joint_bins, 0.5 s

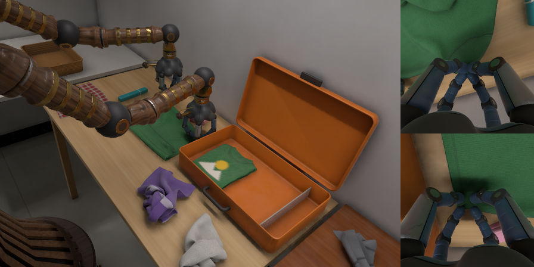R joints -7 38 -5 58 3 -96 -35, 798 -126 17, 0 0 -100, 69 72 0, 25, tips 0 -23 176, 21 0 176, 0 22 177, -22 0 176. L joints 18 52 -55 60 41 -94 -39, 824 151 88, 0 0 -100, -39 92 0, 5, tips 0 13 174, 10 2 173, 1 -11 173, -11 1 173. Torso joints 410. Base. Camera 101 -931 850, 52 59 -61, 79 -61 8

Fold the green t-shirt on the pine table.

128 127 128 130 128 127 128 0 128 145 119 104 128 115 128 104 114 152 128 115 128 128 128 129 128 128 128 0 128 128 128 128 128 128 128 128 128 128 128 128 128 128 128 128
